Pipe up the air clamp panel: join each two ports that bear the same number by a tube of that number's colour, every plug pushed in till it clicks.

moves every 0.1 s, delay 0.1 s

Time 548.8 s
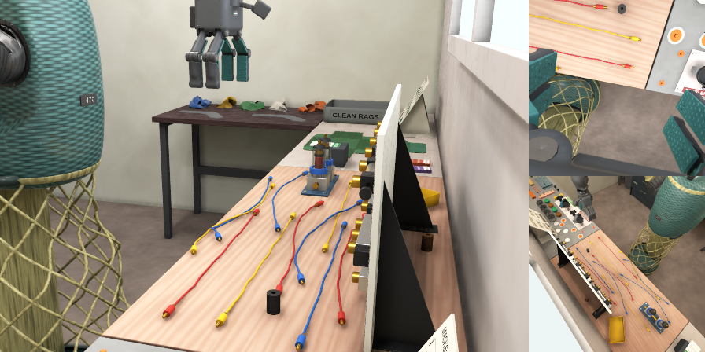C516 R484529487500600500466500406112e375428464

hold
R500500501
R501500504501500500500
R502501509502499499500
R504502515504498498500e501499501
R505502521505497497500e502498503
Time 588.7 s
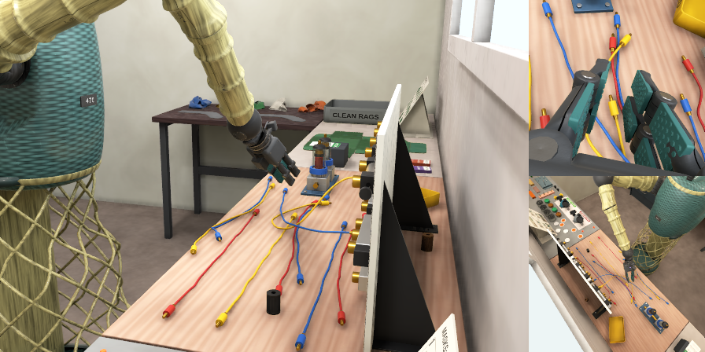C516 R517604612546571554576500435026e456476504

R499506545501482500500
R499506545501481500500
R499506545500482500500
R500506545500482499500
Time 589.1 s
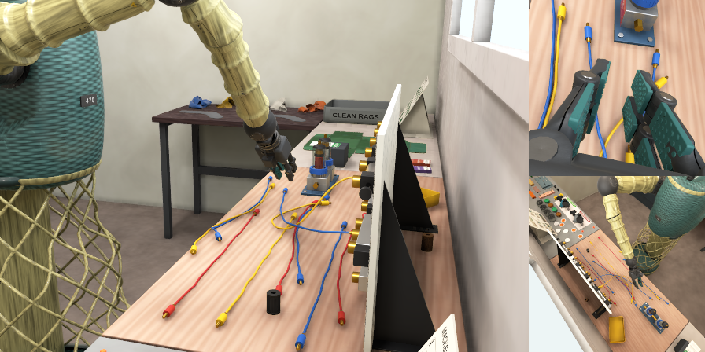C516 R517607632529571565591500459026e462482516

R499508545500482500500
R500509543500484500500
R500510540500487500500
R500511531500493500500
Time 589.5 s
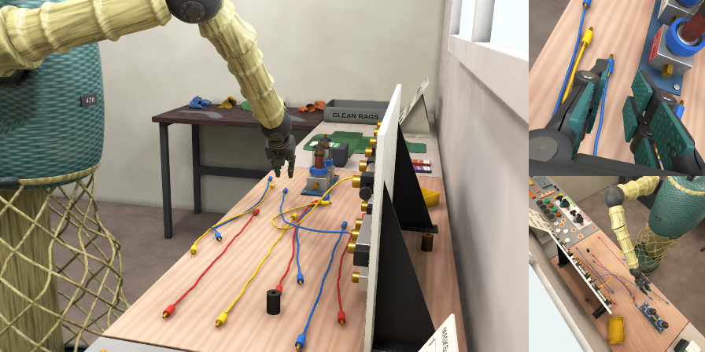C516 R517610650513571569598500481026e467489530

R500509521
R500505510501500499500
hold
hold
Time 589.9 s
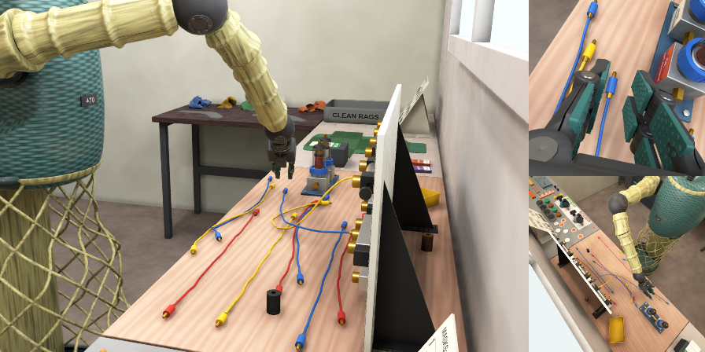C516 R517614660509571570599500488026e469495539

hold
R501510512
R503521523500501501500
R502528525
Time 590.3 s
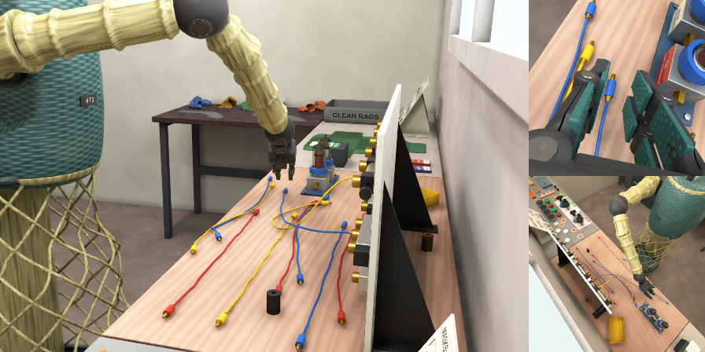C516 R518617663509570570599500488026e470497540

R502528519
R500524510
R500517502
R500509500
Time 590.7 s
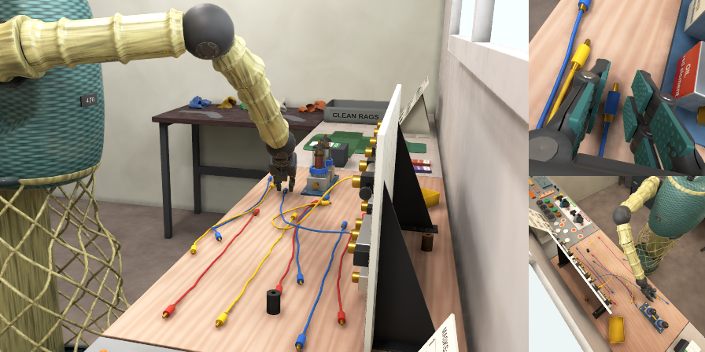C516 R518627670509571570599501487026e472508548

hold
R500502500499500500474
hold
hold
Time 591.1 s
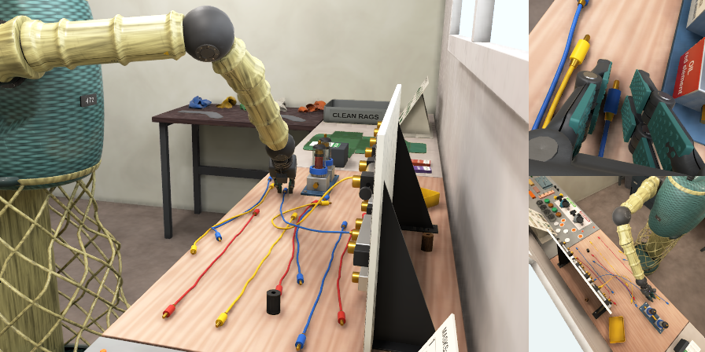C516 R519629670509571570599500487015e472509549

R499502501
hold
hold
R499489501
R500477499500501501500
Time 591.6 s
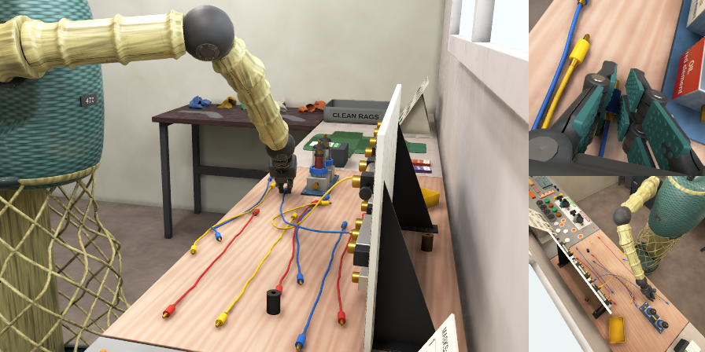C516 R518629670509571570599500487013e472509549

R503472492500506500500
R505475485500511500500
R509484477501514500500
R512493472500516500500
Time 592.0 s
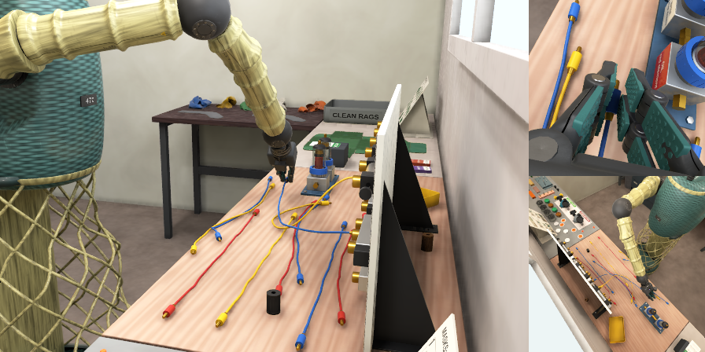C516 R520618665517571568597500475013e470498547

R513498470500518500500
R512499471500518500500
R512500471500518500500e497491488
R512500470500518500500e497491488
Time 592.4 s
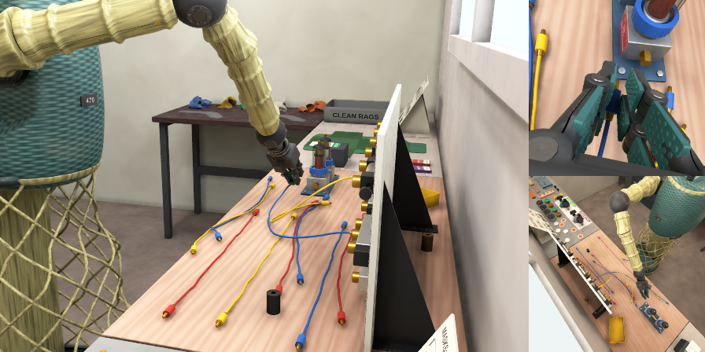C516 R525617654533571563588500453013e469492541

R512500470500518500500e497491490
R512499471499518500500e497491494
R512499471499518500500e497491495
R512500471500518500500e498493498
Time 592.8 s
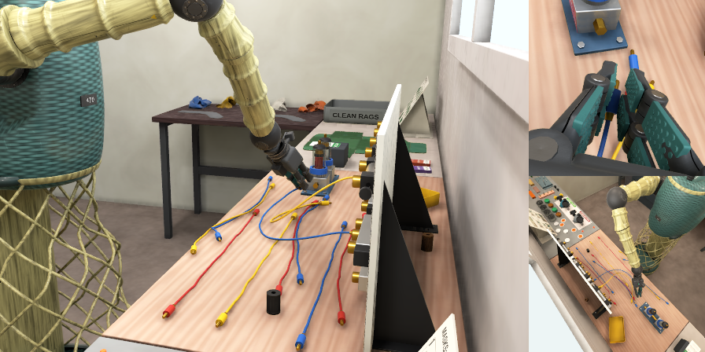C516 R531617639550571550570500429013e468489536

R512501471500518500500e498493499
R512500470499518500500e498494500
R513499470499518500500e498493500
R513499471500517500500e499495502
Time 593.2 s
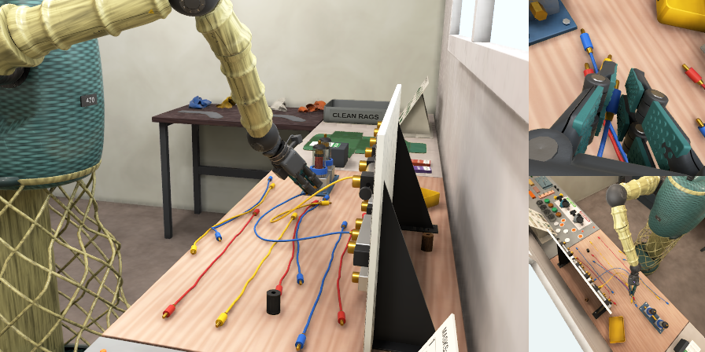C516 R537617625562571534548500412013e467486534

R512500471500518500500e499495502
R512500470500518500500e499496503
R512500471499518500500e499496503
R512499471499518500500
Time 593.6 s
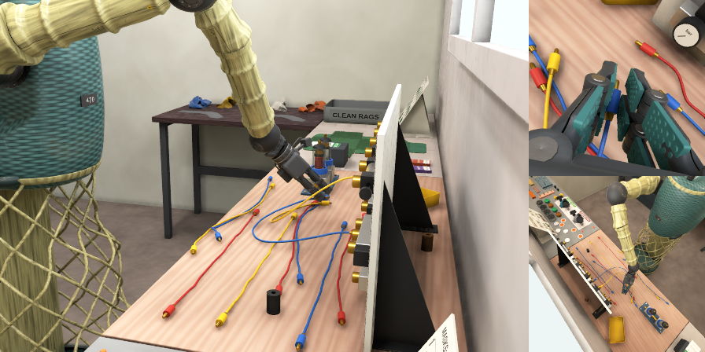C516 R542616612569571516523501403013e466484534

R513499471500518500500
R514500471500518500500
R515500472499518500500
R517500474499517500500
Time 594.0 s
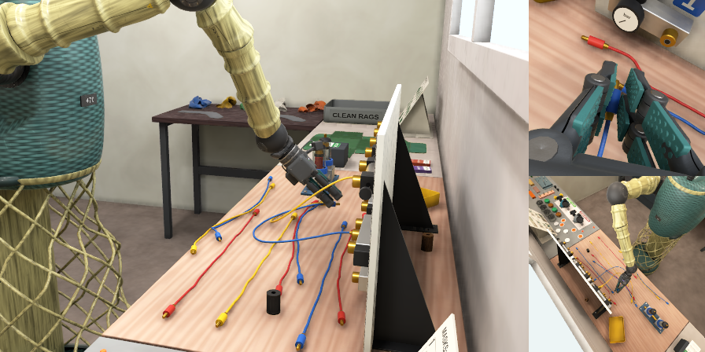C516 R548616600571571499498501400013e466484535

R522500479500515500500
R527500484500512500500
R525500489e503510503
R519500494e502508499
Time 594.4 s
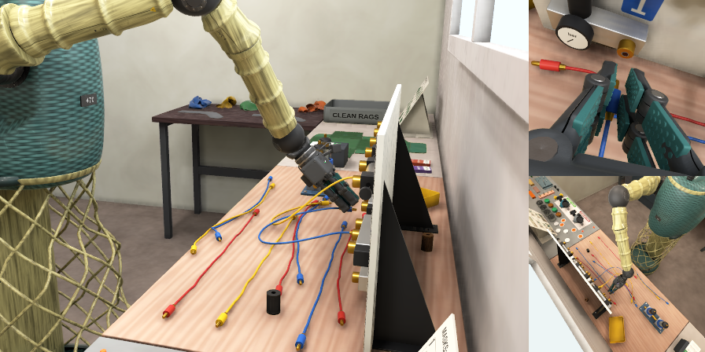C516 R559616590568571482475500403013e467486539

R510499497500500500500e501504499
hold
hold
hold
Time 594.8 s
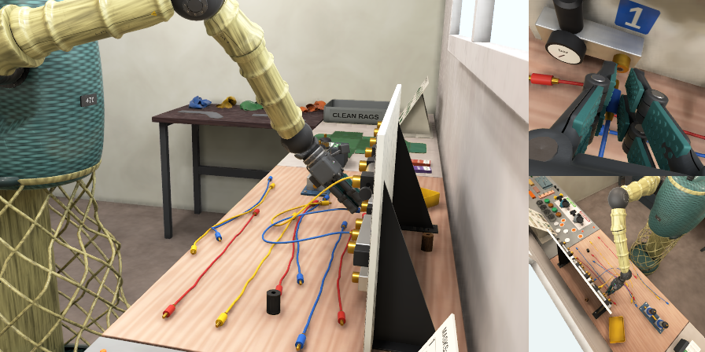C516 R563616589568571482475500403013e468488538

R502499500
R504499499
R504499499
R504499499500501499500
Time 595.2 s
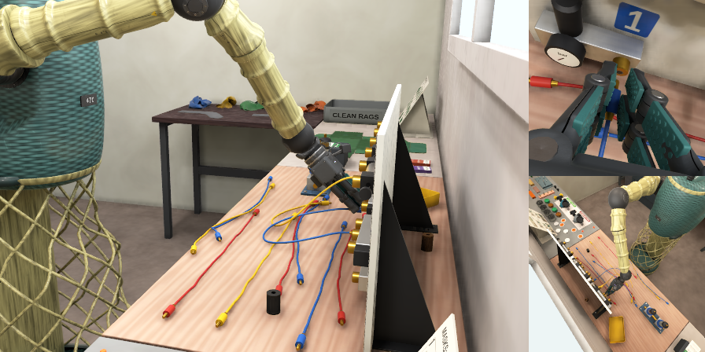C516 R564616589568571482475500403013e468488538

R505499499
R506500499
R506500499
R506499499
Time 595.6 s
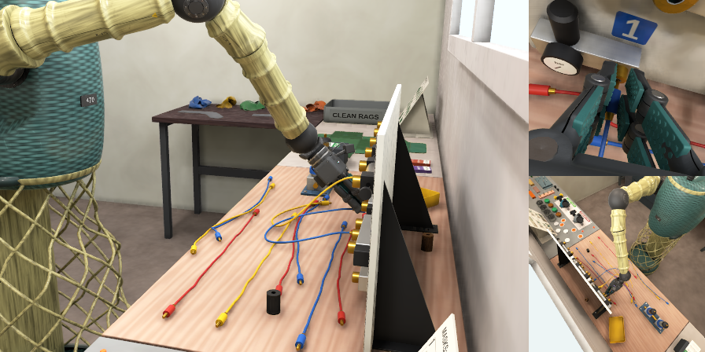C516 R566616588569570481474500404013e468489539

R507499498
R509499498
R510500497
R511500497
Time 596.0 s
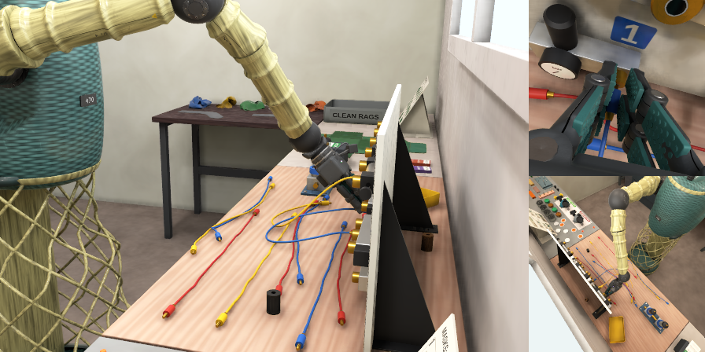C516 R567616588567572482474500404013e468490539

R513499497
R515500496
hold
R514500496
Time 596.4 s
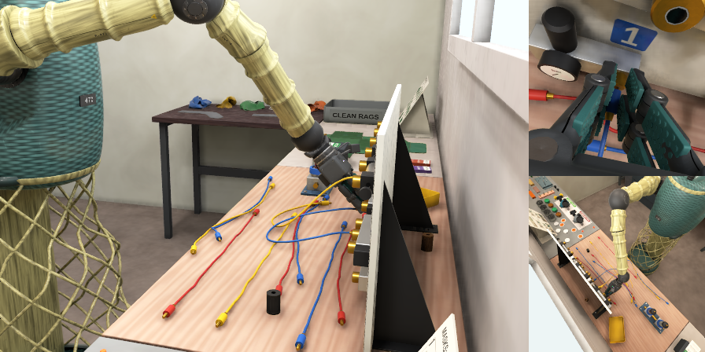C516 R568616588566573482474500404013e468490539

hold
hold
R515500496
R517500495
hold
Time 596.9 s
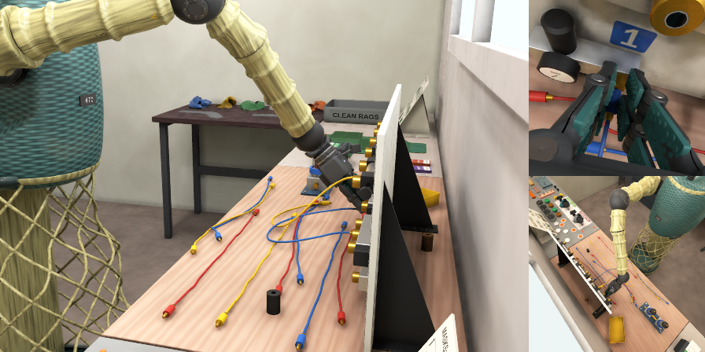C516 R569616588566573482474500404013e468490539

hold
hold
R515500496
R514500496
R509500497
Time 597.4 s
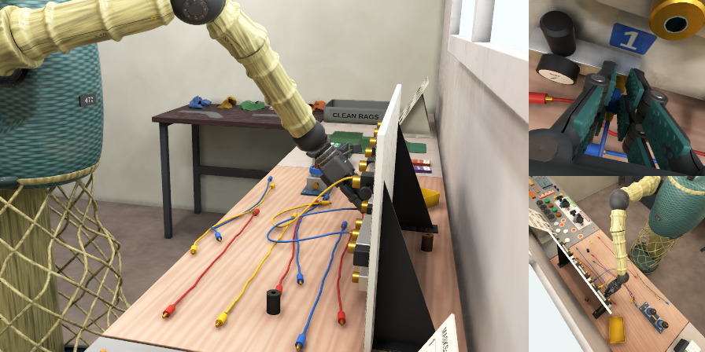C516 R569616587566573482474500404013e468490539

R504500499
R501500500
R498500501
hold
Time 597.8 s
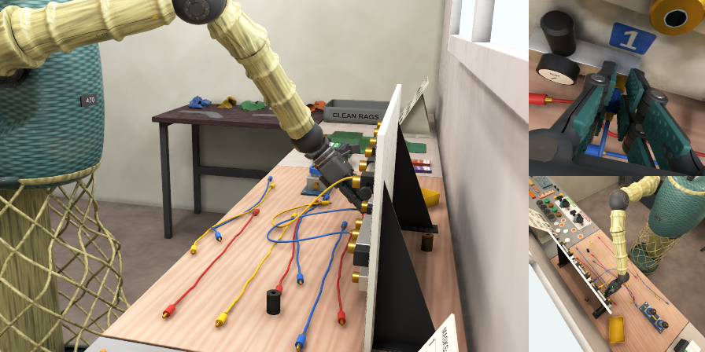C516 R569616587568571482474500403013e468490539

hold
R498499500500500501513
hold
R499499501500500500500
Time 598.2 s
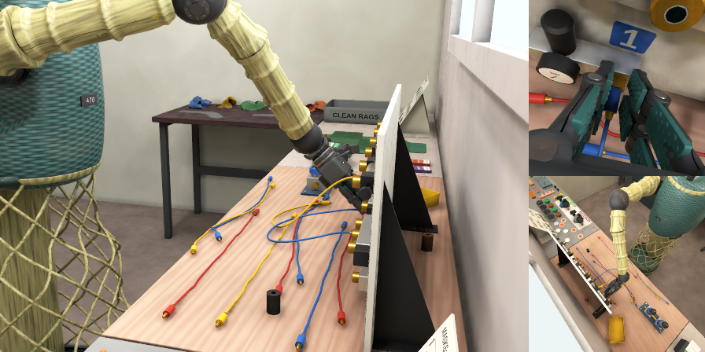C516 R569616587568571482474500403018e468490539

hold
R498499501
R492491502
R484480504
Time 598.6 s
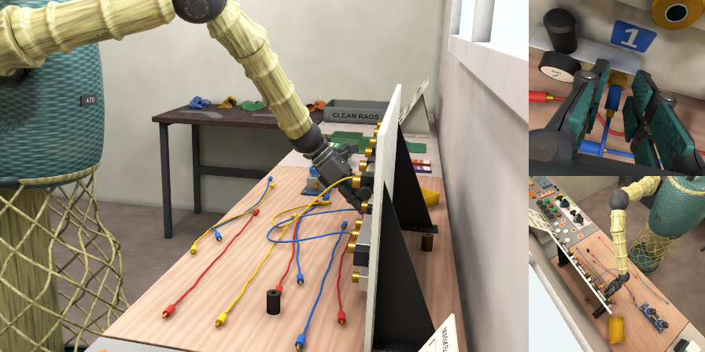C516 R568615588568571482474500403026e468489539

R479469506500502500500
R477460505500506500500e489466500
R478456502500511500500e487464502
R477457496500515501500e487466504
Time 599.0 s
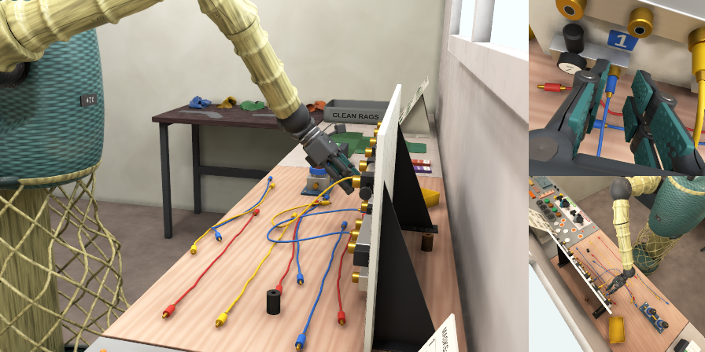C516 R559601590568570478468501405026e464477539

R471468484500518501500
R466482471499518500500
R465495463499518500500
R465503460500519501500
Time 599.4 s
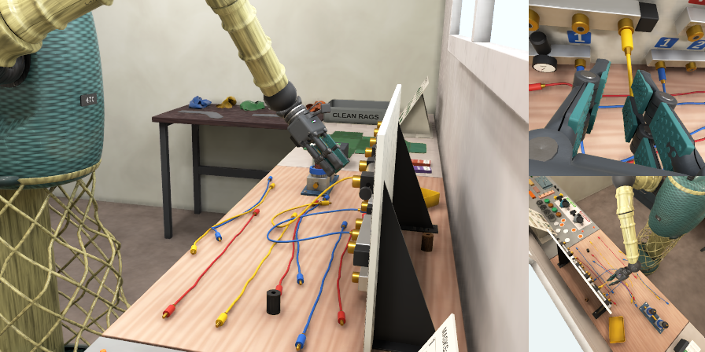C516 R545589581560570461445500416026e459464538

R465507460500519501500
R465509459500518501500
R466509459499518501500
R466509459499519500500
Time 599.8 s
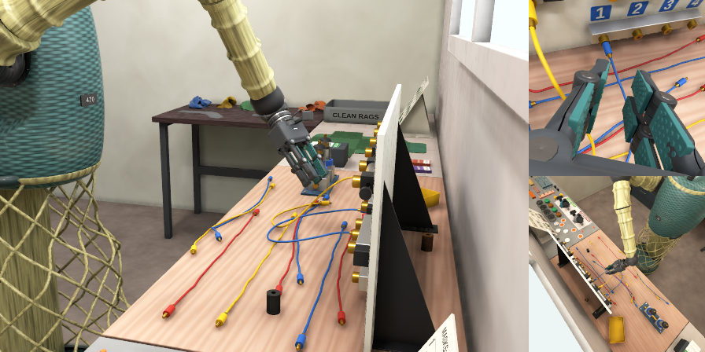C516 R532591566549571449427501431026e456461532

R466509459500519500500
R467510459500518501500
R470512457500518501500
R476516456500519501500
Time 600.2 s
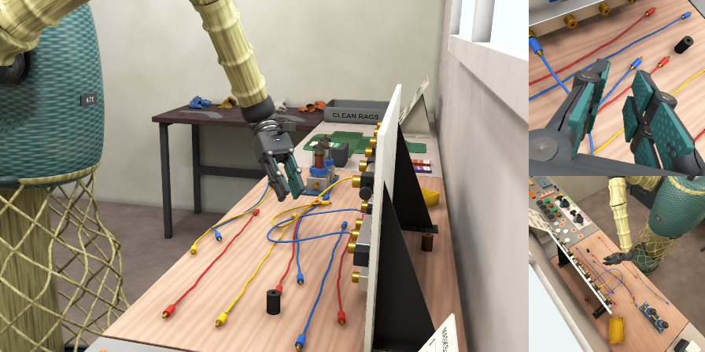C516 R516596546531571437410501456026e454460524

R489521457499519501500
R503527459499518500500
R517528467500515500500
R524526475500513500500
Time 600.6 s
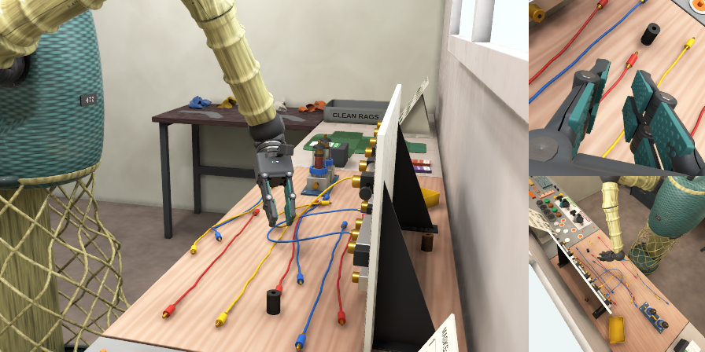C516 R513606528513571430402500482026e456467515

R522520483500508500500
R517514490
R509506496
R503501499
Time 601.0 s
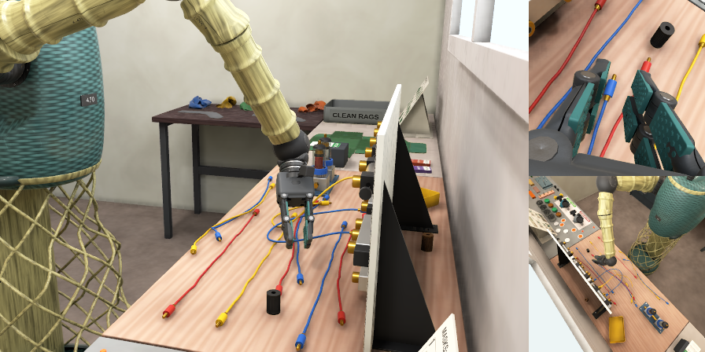C516 R522614521505571430400500492026e460479513

hold
R500500501500500500500
hold
R500501499
R500510490500503500500
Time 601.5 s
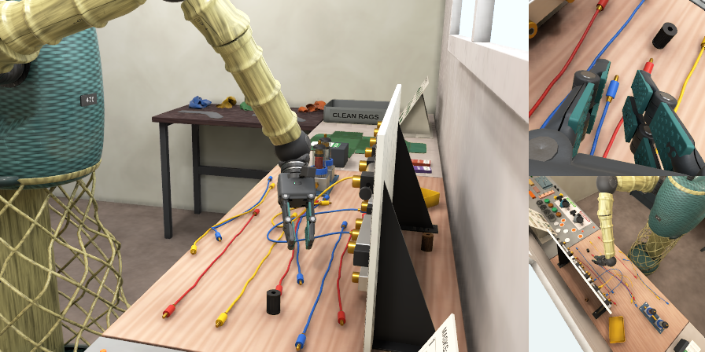C516 R522614521506571430400500492026e460480513

R500520481500506500500
R501526480500507500500
R500527485500506500500
R499522493
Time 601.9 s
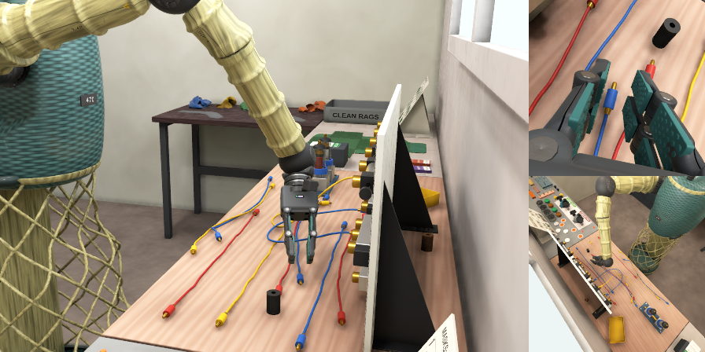C516 R523622514500571429400500499026e462487511

R500515498
R500507500
hold
hold
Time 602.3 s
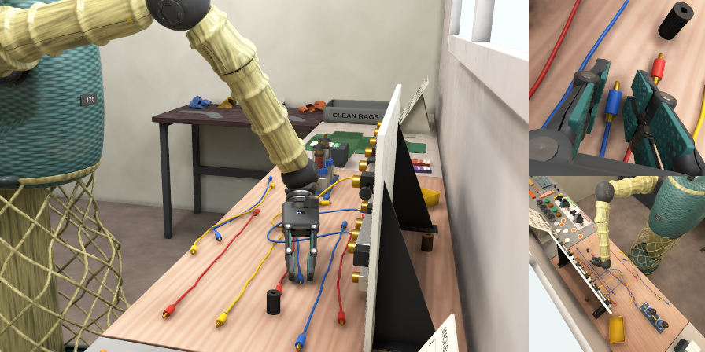C516 R523628512499571429400500502026e463493510

R500502500500500500490
R500502500500500500490
R500502500500500500477
hold
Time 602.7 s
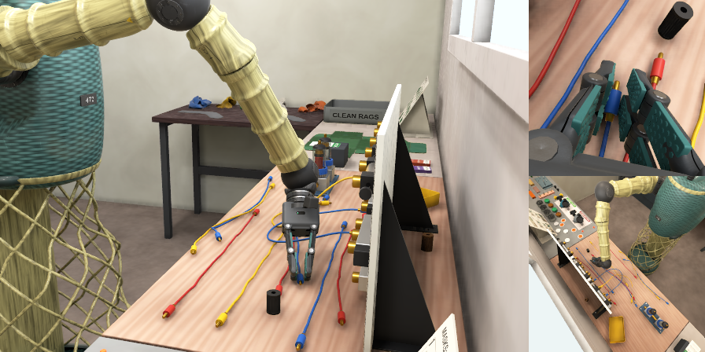C516 R523629512499571429400500502016e463493510

hold
hold
hold
hold
R500489500
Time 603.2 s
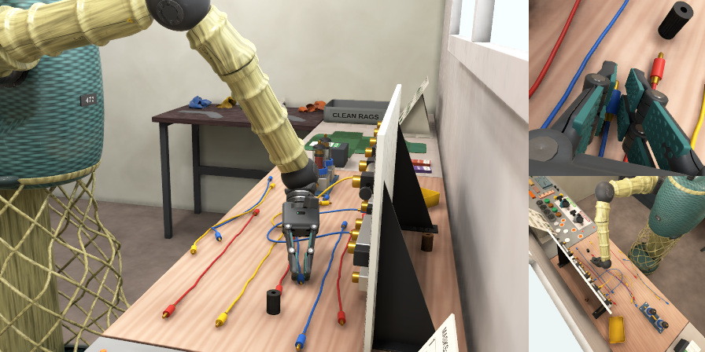C516 R523629512499571429400500502013e463493510

R500478500500499500500
R501475504500493500500
R503479508500487500500
R504485510500485500500
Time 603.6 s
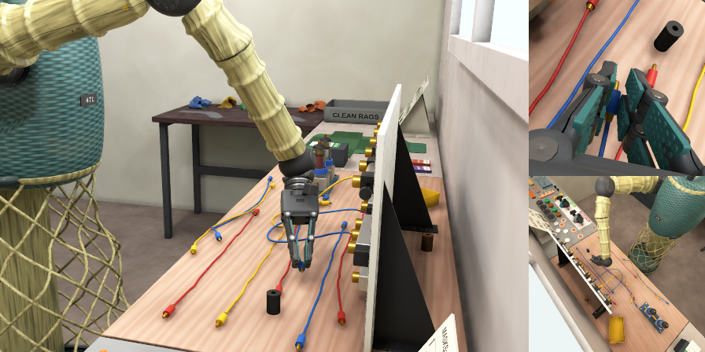C516 R523620513504571429400500494013e461486510

R504490510500483500500
R505492511500482500500
R505493512500482500500
R506494511500483500500
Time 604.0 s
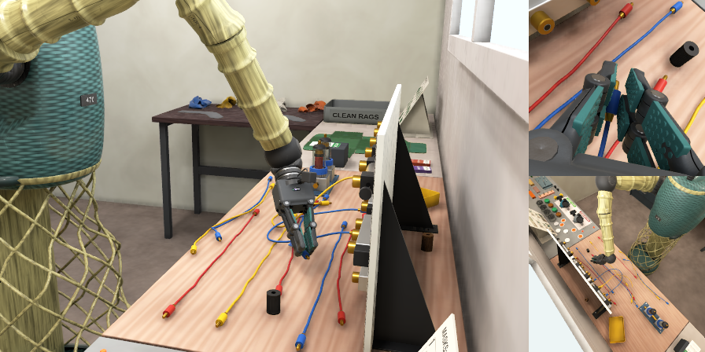C516 R525616518522571433405500469013e459478511

R507495511500483500500
R507497511501482500500
R508497511501482500500
R508499511500482500500
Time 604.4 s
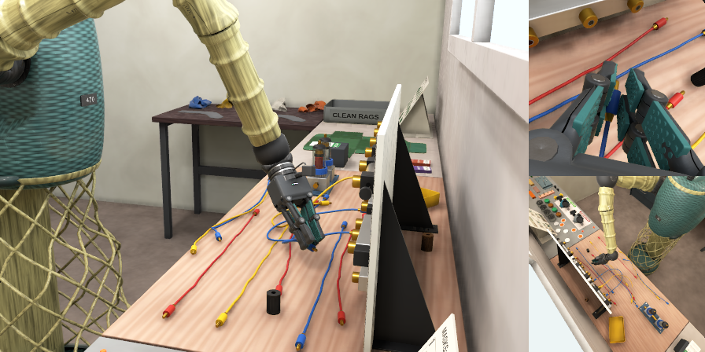C516 R528614522537571440415500447013e457473512

R509500511500482499500
R509501511500483499500
R510501509500483500500
R510501509500482500500
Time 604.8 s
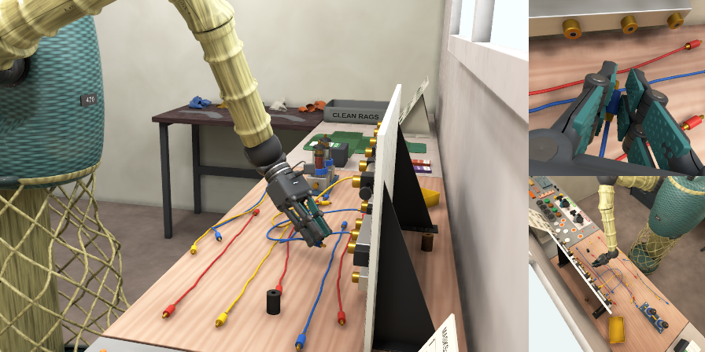C516 R532614528554571454435500424013e456471511

R510501508501482500500e495501486
R511502506501482500500e495503483
R513503504500482500500e496505483
R516503501500484500500e496506484
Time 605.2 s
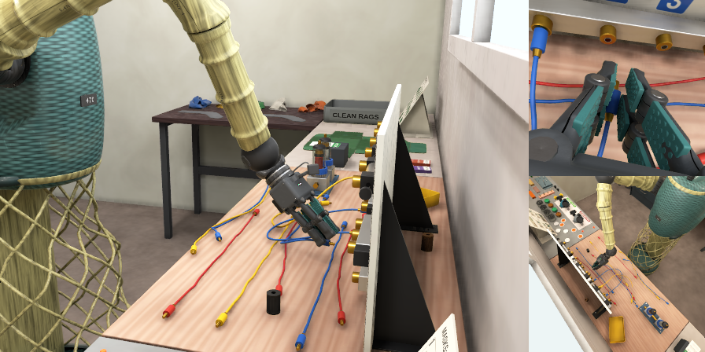C516 R536615531563571468455500411013e455471506

R518502498501486500500e497506487
R519501497e499505493
R517500496500498499500
R510500497
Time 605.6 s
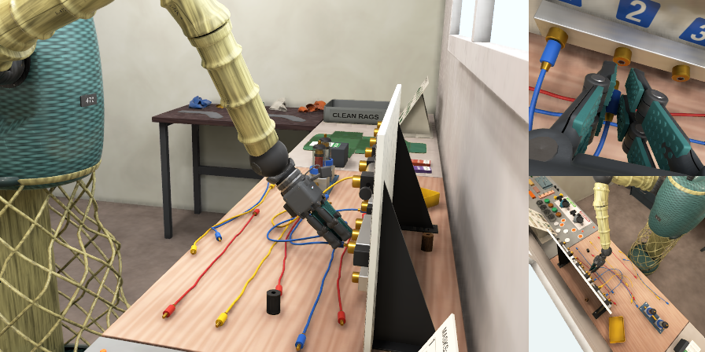C516 R544616530568571481473500404013e454474502

R503499499500500500500
hold
hold
R502499499
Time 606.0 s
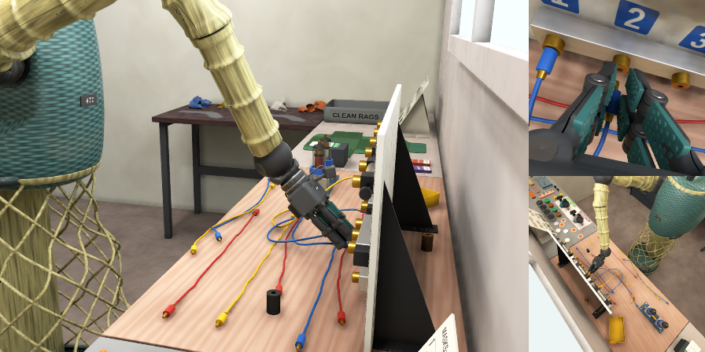C516 R547616529568571481473500404013e454475502

R504499499
R504499499
R504499499
R505499498
